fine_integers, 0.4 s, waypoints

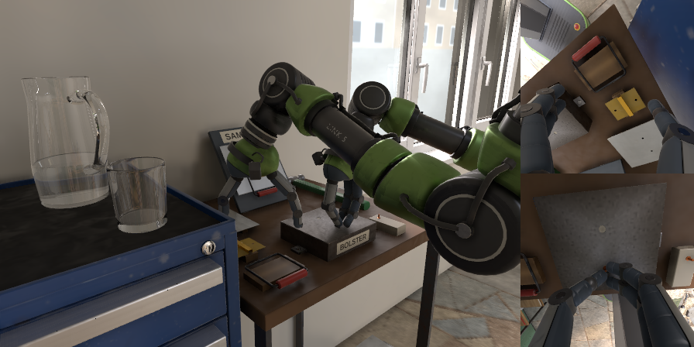R 438 -71 58, 0 0 -100, -35 -94 0, 0, tips 0 -9 145, 12 7 147, -12 5 146. L 537 83 92, -8 -4 -100, 87 49 -9, 118, tips 0 68 146, 12 -67 147, -12 -67 147. Base. Camera 206 616 360, 50 -82 -28, -85 -52 -2
43794,-7124,5756,-30900,5542,59,0,0,-870,14528,1151,711,14716,-1152,480,14605,53672,8319,9151,-15588,-26709,1153,11787,0,6797,14591,1152,-6700,14676,-1151,-6699,14676,0,0,0

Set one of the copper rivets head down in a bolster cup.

43791,-7123,5752,-30898,5542,60,975,0,-1376,14528,1152,1266,14717,-1151,1262,14656,53672,8301,9147,-15587,-26707,1149,11847,0,6760,14615,1152,-6737,14666,-1151,-6737,14666,2,-4,0
